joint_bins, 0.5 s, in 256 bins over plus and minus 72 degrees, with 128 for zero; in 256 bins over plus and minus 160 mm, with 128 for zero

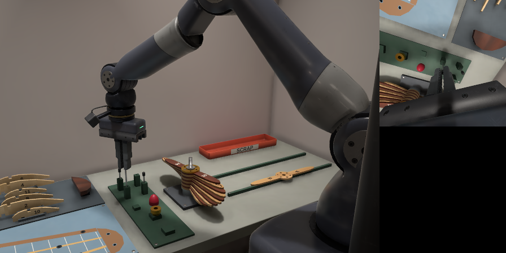R joints -28 53 66 0 61 83, 546 262 106, 0 0 -100, 82 57 0, 7. Torso joints 519. Base. Camera -277 539 476, 83 -47 -30, -50 -87 0

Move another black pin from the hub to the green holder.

128 132 128 128 124 128 15 128 128 128 128
